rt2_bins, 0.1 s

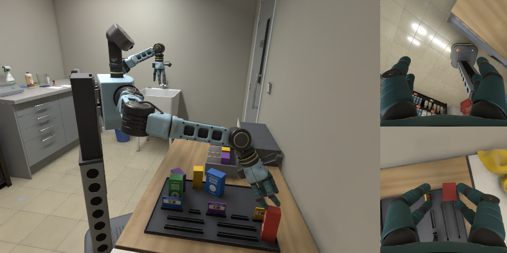R 404 -734 1007, 41 -38 -83, -68 -73 0, 45, tips 19 -30 131, 19 31 131, -19 30 131, -19 -30 131. L 381 358 1221, 0 0 -100, 0 -100 0, 112, tips 19 66 131, 19 -66 131, -19 -66 131, -19 66 131. Base. Camera -73 -1109 1431, 41 85 -34, 90 -42 4

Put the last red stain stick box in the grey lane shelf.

0 128 127 128 128 128 128 154 128 128 128 128 128 128 128 128 128 128 128 128 128 128 128 128 128 128 0 128 128 128 128 128 128 128 128 128 128 128 128 128 128 128
